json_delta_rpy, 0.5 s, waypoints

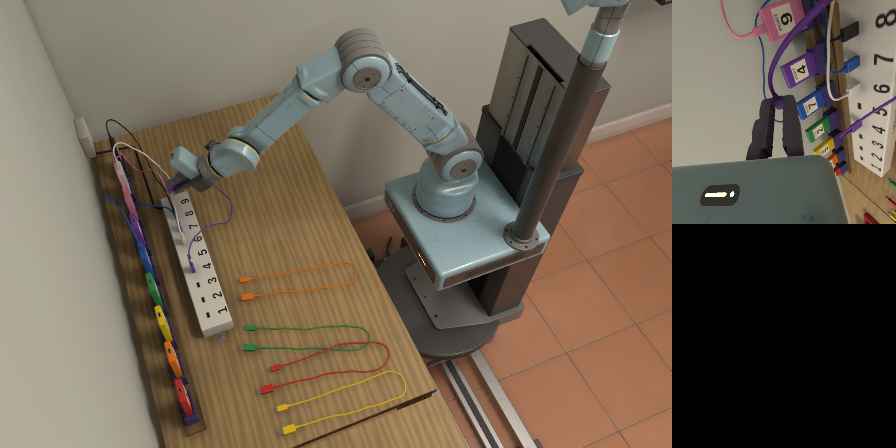R 704 -131 182, 80 -24 -55, -53 16 -83, 11. Base. Camera 727 872 1303, -23 -55 -80, -93 38 0

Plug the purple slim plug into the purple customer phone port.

{"arm": {"position": {"x": 30.1, "y": 0.6, "z": 1.2}, "rotation": {"roll": -41.8, "pitch": 10.7, "yaw": 25.0}, "grip": 0.00}, "base": {"forward": 0.0, "left": 0.1, "turn_left": 0.0}}
